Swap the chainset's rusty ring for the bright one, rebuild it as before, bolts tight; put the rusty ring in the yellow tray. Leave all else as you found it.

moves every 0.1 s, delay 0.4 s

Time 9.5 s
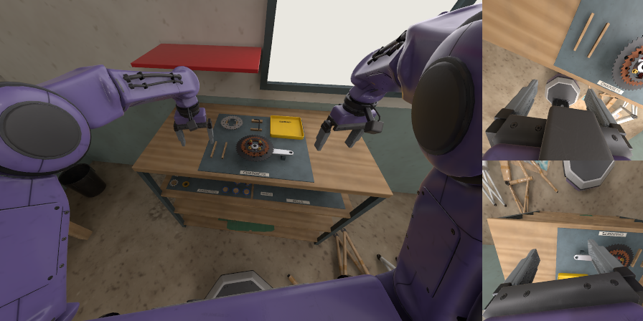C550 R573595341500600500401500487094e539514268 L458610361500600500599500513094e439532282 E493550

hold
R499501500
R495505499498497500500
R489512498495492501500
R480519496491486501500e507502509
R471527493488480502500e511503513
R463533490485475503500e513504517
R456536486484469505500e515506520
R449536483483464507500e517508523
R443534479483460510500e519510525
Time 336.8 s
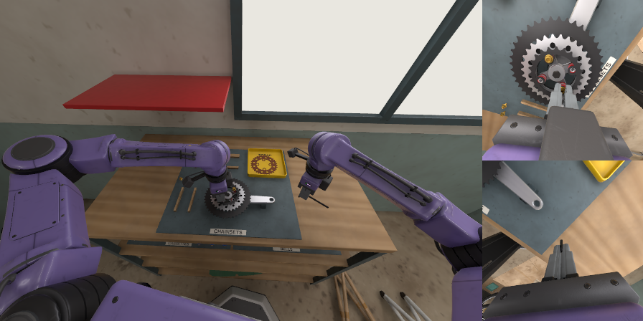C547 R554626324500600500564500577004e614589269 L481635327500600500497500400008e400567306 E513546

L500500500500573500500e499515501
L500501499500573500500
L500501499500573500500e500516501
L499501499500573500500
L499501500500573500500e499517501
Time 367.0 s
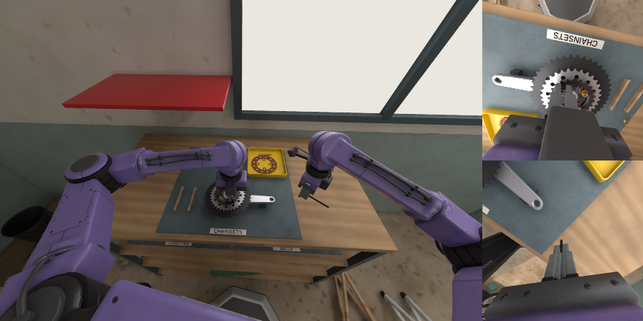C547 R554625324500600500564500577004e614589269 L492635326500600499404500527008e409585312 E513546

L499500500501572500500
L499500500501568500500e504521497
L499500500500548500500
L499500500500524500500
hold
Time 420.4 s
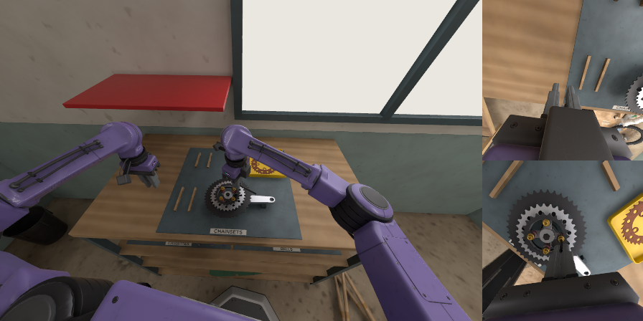C547 R495629336500600500553500585004e565588292 L419626335500600500600500491016e371579268 E513546

R497505497499531500500e500493501
R496505496499551500500e501488501
R494505495499565500500e500484501
R493505496499569500500e498482501
R492505497498570500500e495479500
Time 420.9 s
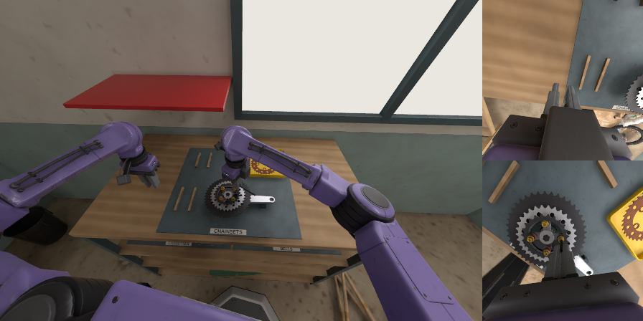C547 R495629336500600501566500575004e566587293 L419626336500600500600500491016e371579268 E513546

R492505498498570500500e493480500
R492505500498571501500e492482500
R493505502499571500500e491482499
R494505503499571500500e489482499
R495504506499571500500e489482498
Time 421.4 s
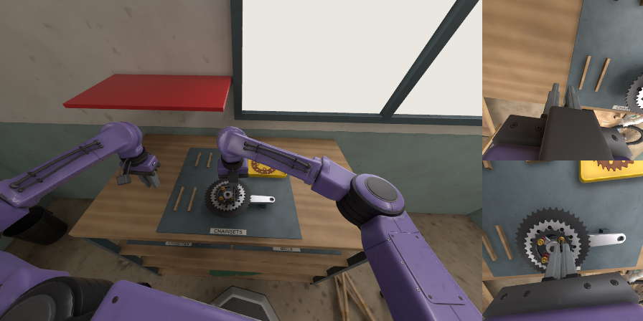C547 R492629335500600501598500483004e565578293 L419626336500600500600500491016e371579268 E513546

R496504507500571501500e490482498
R498504507500570501500e491484498
R500504507500570501500e490483498
R501501507500569500500e491483496
R502501506500561500500e493484496
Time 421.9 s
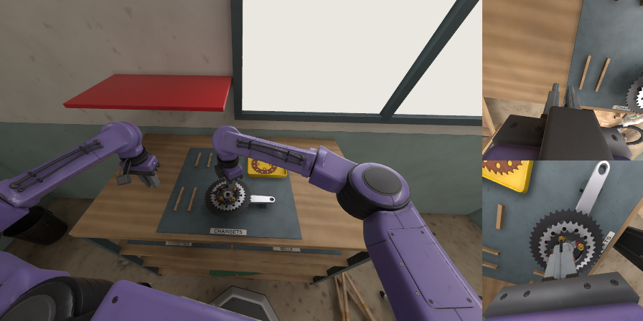C547 R490629337501600500530500405004e560569292 L419626336500600500600500491016e371579268 E513546

R502501505500553500500e493487497
R503501504500546500500e494489498
R503501504500542500500
R502501503499530500500
hold
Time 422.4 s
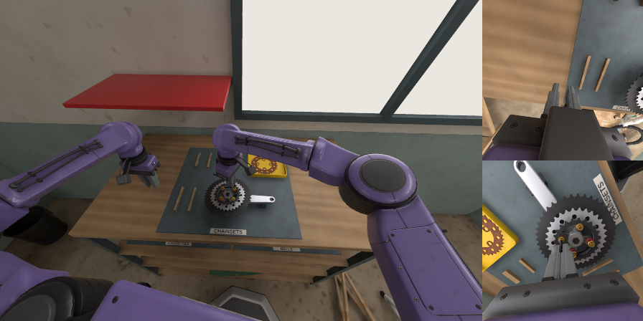C547 R490630340500600500438500421004e557562291 L419626336500600500600500491016e371579268 E513546

R500501501
R500501501500503500500
hold
hold
R499501500500494500500
